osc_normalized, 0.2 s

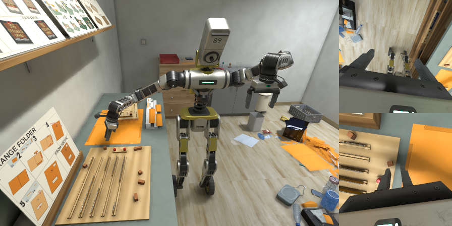R 260 -643 919, 12 -33 -94, -93 -37 1, 27. L 464 155 1226, 0 0 -100, 0 -100 0, 110. Base. Camera 1208 -337 1603, -87 7 -48, 8 100 2

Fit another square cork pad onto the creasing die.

[0.093, -0.007, -0.070, 0.011, 0.007, 0.091, 0.51, 0.000, 0.000, 0.000, 0.000, 0.000, 0.000, -1.00, 0.000, 0.000, 0.000]
